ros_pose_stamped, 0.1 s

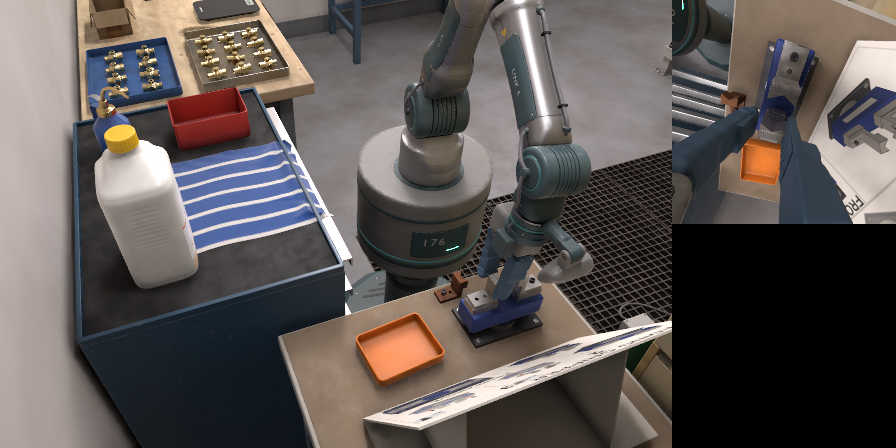R 516 -42 111, 2 -12 -99, 99 16 0, 33. Base. Camera 1045 -416 841, -71 12 -69, 19 98 -2
pose: {position: {x: 0.5156, y: -0.0422, z: 0.1114}, orientation: {x: 0.648, y: 0.759, z: -0.040, w: 0.048}}
gripper: {position: 0.0326}
base: {forward: 0.0000, left: 0.0000, turn_left: 0.000}

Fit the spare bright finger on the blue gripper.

pose: {position: {x: 0.5176, y: -0.0421, z: 0.1182}, orientation: {x: 0.648, y: 0.759, z: -0.040, w: 0.048}}
